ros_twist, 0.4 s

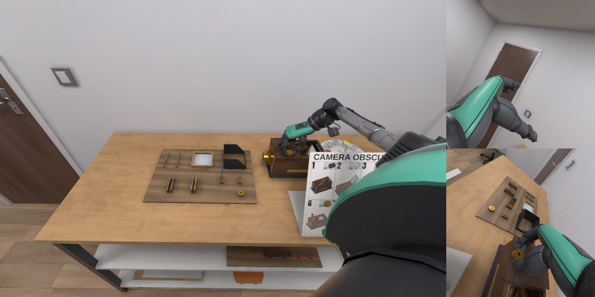R 433 -561 151, -1 0 -100, 64 76 -1, 18, tips 15 29 124, 23 62 125, 7 63 125, -10 43 56, -22 41 51. L 381 459 682, 69 -71 -15, -69 -58 -44, 96, tips 15 12 123, 21 -106 124, 4 -106 125, -13 -107 122, -28 -104 102. Base. Head -30 41. Camera 76 -42 667, 65 -37 -66, -50 -87 0

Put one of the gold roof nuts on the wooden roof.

right_twist: {linear: {x: -0.001, y: -0.001, z: -0.004}, angular: {x: 0.00, y: 0.00, z: 0.00}}
right_gripper: {position: 0.003}
right_thumb: {thumb_x: 0.000, thumb_y: 0.000, thumb_z: 0.000}
right_index: {index_x: 0.000, index_y: 0.000, index_z: 0.000}
right_middle: {middle_x: 0.000, middle_y: 0.000, middle_z: 0.000}
right_ring: {ring_x: 0.000, ring_y: 0.000, ring_z: 0.000}
right_little: {little_x: 0.000, little_y: 0.000, little_z: 0.000}
left_twist: {linear: {x: 0.000, y: 0.000, z: 0.000}, angular: {x: 0.00, y: 0.00, z: 0.00}}
left_gripper: {position: 0.096}
left_thumb: {thumb_x: 0.000, thumb_y: 0.000, thumb_z: 0.000}
left_index: {index_x: 0.000, index_y: 0.000, index_z: 0.000}
left_middle: {middle_x: 0.000, middle_y: 0.000, middle_z: 0.000}
left_ring: {ring_x: 0.000, ring_y: 0.000, ring_z: 0.000}
left_little: {little_x: 0.000, little_y: 0.000, little_z: 0.000}
cmd_vel: {linear: {x: 0.000, y: 0.000}, angular: {z: 0.000}}
head: {pan: 0.00, tilt: 0.00}
